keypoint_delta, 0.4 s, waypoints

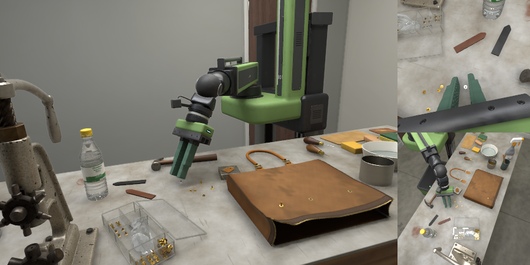R -73 296 647, -38 85 -37, -69 0 72, 20. Camera 330, -2 28 96, 100 6 0

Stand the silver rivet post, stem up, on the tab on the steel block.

R492507491517515519517514519
